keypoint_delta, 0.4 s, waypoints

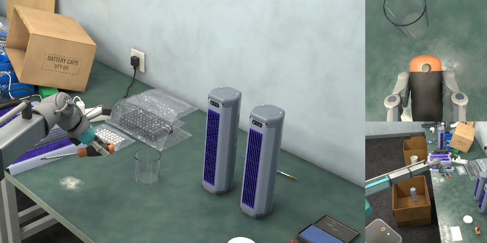R -189 834 1392, 58 77 25, 27 10 -96, 31. Camera 990, 2 47 88, 100 -4 0

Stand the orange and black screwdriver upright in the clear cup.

R502412501504506468487500528
